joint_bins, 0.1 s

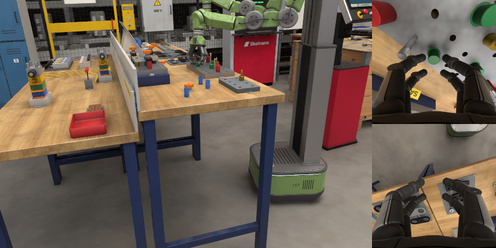R joints 26 9 90 18 111 159 -5, 511 -407 1070, 0 0 -100, 0 100 0, 36, tips 18 -26 146, 18 26 147, -18 26 147, -18 -26 147. L joints -18 17 59 25 30 -122 29, 609 80 933, 10 18 -98, -87 49 0, 32, tips 18 24 147, 18 -24 147, -18 -22 147, -18 22 147. Torso joints 737. Base. Camera 666 1796 1225, 1 -93 -37, -100 0 -4

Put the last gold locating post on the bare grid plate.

128 128 128 128 128 128 128 72 128 128 128 128 128 128 128 128 128 128 128 128 129 125 138 127 133 119 129 62 128 127 128 128 128 128 128 128 128 128 128 128 128 128 128 128
